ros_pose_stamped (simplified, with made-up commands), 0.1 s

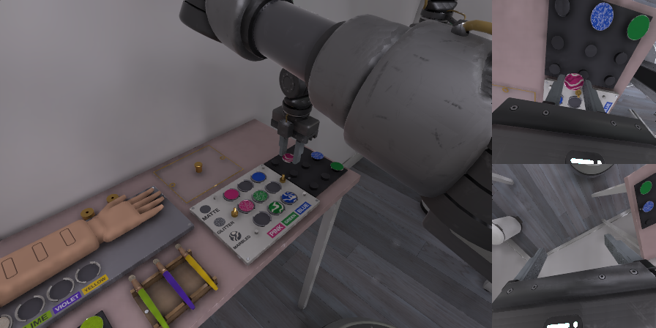R 506 -279 229, 0 0 -100, 0 100 0, 110. L 505 110 64, 1 0 -100, -96 -29 -1, 35. Base. Camera 20 497 521, 69 -37 -63, -45 -89 2
right_pose: {position: {x: 0.5058, y: -0.2789, z: 0.2294}, orientation: {x: 0.000, y: -1.000, z: 0.000, w: 0.001}}
right_gripper: {position: 0.1100}
left_pose: {position: {x: 0.5049, y: 0.1096, z: 0.0636}, orientation: {x: -0.803, y: 0.595, z: -0.005, w: 0.001}}
left_gripper: {position: 0.0355}
base: {forward: 0.0000, left: 0.0000, turn_left: 0.000}

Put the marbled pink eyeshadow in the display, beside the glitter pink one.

right_pose: {position: {x: 0.5057, y: -0.2791, z: 0.2291}, orientation: {x: 0.000, y: -1.000, z: 0.000, w: 0.001}}
left_pose: {position: {x: 0.4692, y: 0.1527, z: 0.0635}, orientation: {x: -0.804, y: 0.595, z: -0.002, w: -0.001}}
left_gripper: {position: 0.0325}
base: {forward: 0.0002, left: 0.0000, turn_left: 0.000}
